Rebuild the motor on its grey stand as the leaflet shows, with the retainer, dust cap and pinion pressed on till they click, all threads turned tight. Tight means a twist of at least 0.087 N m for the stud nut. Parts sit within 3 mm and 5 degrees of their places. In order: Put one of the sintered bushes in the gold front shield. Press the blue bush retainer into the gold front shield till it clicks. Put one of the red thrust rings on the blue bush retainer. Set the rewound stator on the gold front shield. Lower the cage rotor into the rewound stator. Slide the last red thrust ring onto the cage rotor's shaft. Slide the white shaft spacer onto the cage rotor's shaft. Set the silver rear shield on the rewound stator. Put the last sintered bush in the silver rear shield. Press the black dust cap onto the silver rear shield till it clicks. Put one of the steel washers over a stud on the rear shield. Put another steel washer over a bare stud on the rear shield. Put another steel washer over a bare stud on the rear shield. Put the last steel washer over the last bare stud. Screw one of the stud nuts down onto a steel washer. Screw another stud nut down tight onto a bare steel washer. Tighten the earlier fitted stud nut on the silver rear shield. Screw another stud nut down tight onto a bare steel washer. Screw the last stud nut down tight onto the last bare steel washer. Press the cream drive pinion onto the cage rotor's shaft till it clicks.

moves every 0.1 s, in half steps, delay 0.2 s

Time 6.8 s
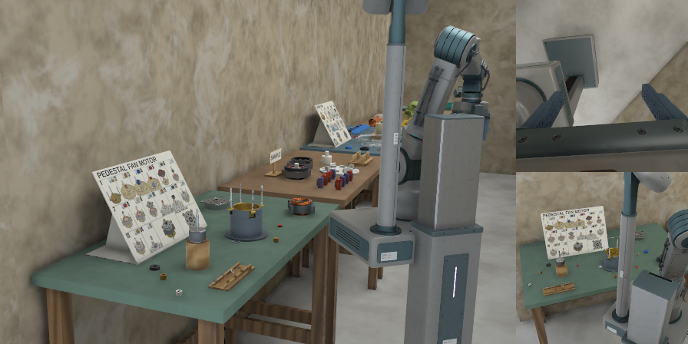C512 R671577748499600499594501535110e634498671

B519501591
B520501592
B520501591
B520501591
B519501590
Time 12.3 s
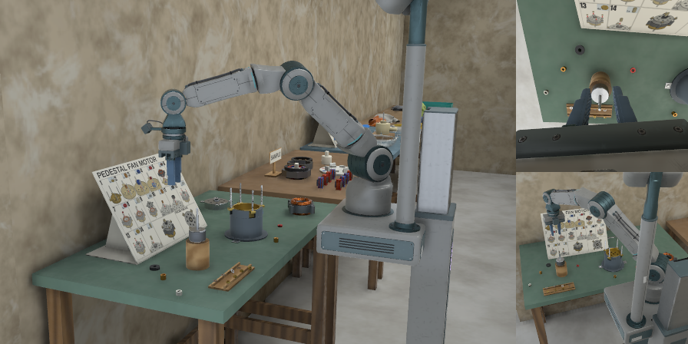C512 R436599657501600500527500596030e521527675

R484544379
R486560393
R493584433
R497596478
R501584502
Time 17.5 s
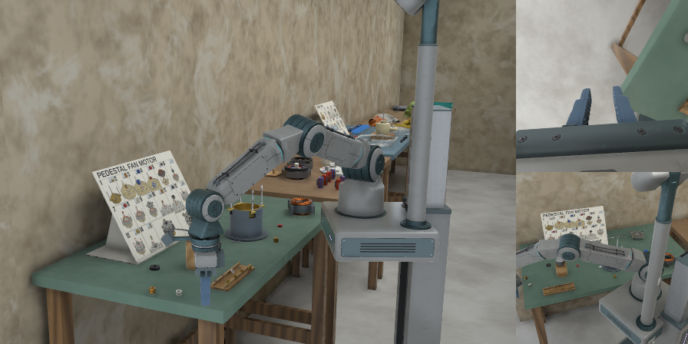C512 R466648575500600500487500599030e526557630

R501500502
hold
hold
hold
R482498516500504500500
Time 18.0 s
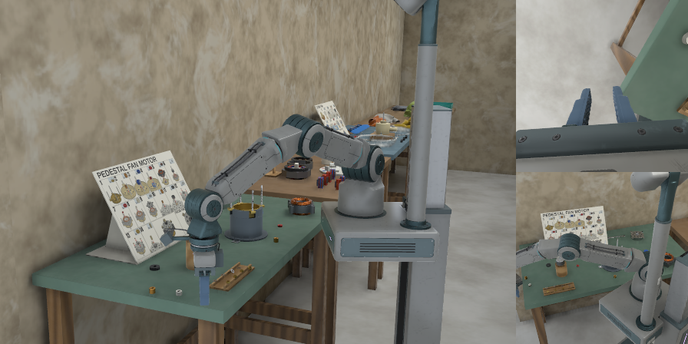C512 R466649575500600500488500599030e526557630

R462494538500508500500
R438492560500512500500
R423492573500514500500
R413492581500518500500
R408492587500518500500
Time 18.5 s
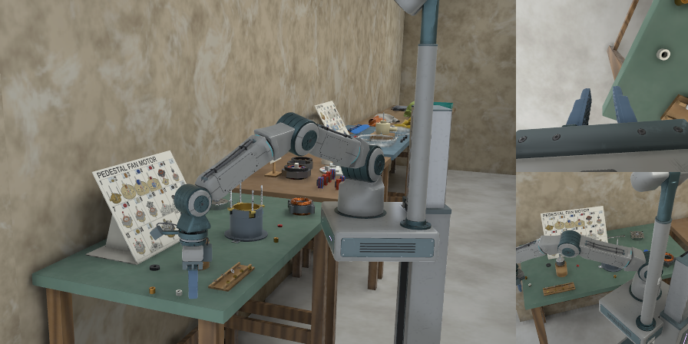C512 R455647586500600500495500600030e520556636

R410494586500518500500
R416498578500516500500
R434504561500514500500
R453510545500510500500
R476508523
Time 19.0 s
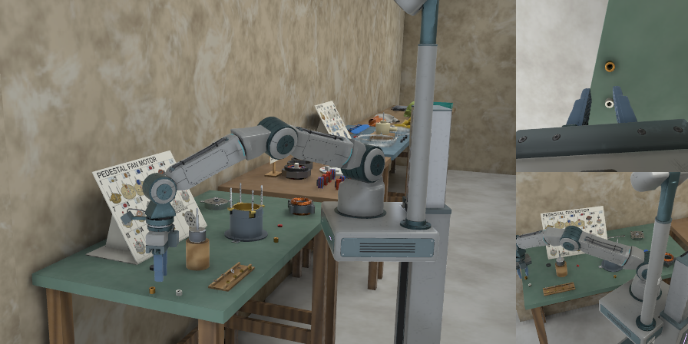C512 R433646607501600500511500599030e507562647

R492504509
hold
R500498500
hold
R500502500
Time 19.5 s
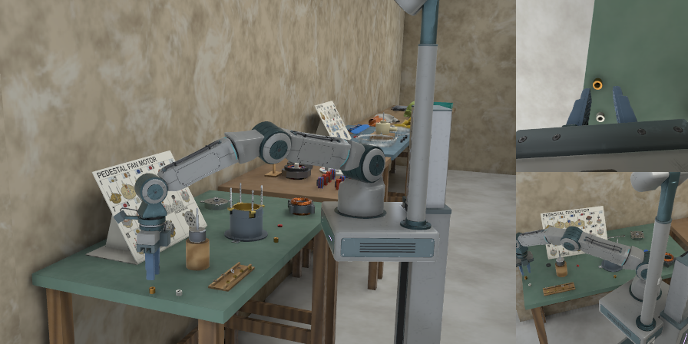C512 R430648610500600500513500599030e505564648

R500518494
R499534490
R499542490
R499536496
R500520500
R500506500
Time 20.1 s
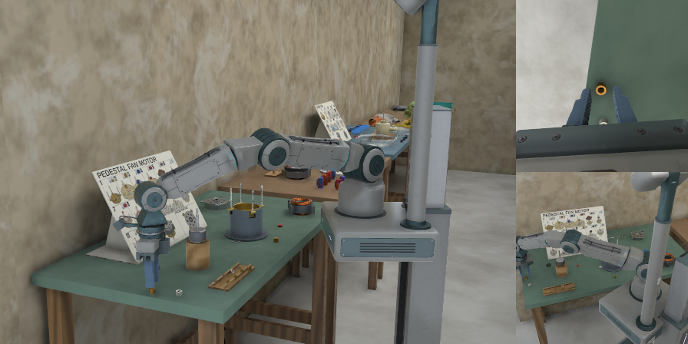C512 R430654608500600500513500599030e504571648

hold
R500500500
R500500500501500502482
hold
R500498500500500500500
hold
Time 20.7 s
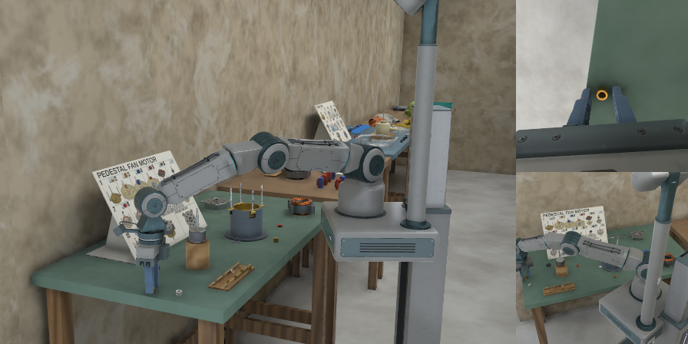C512 R429656608500600500513500599014e504571647

R500500500
hold
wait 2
R501486502
R501468502
R501438504
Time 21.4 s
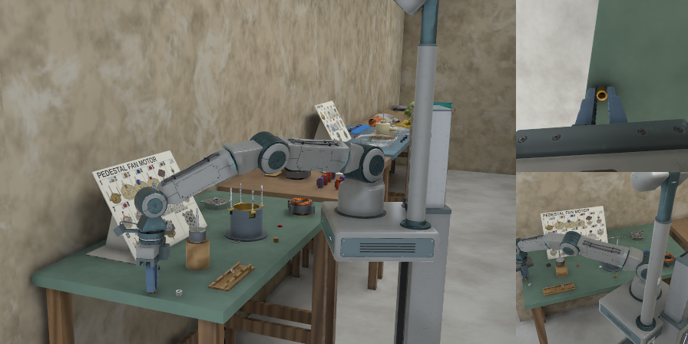C512 R429656608500600500513500599015e504570647

R505414509
R512392523500502500500
R520384542
R526390561500504500500
R533402576500504500500
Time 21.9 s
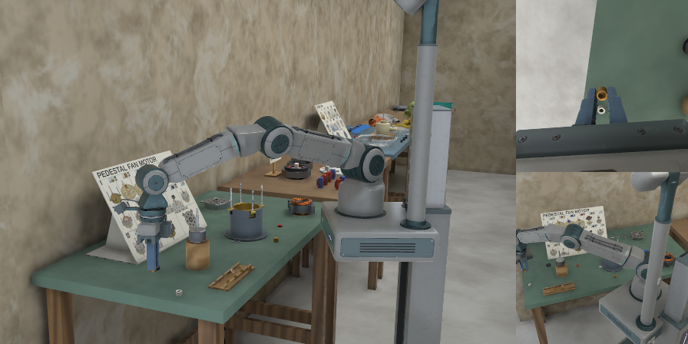C512 R431635612500600500514500599015e509551650

R540416590502506499500e552394538
R545428599502506499500e556402543
R548442604499506498500e554410550
R549452612499506498500
R550464616502508499500
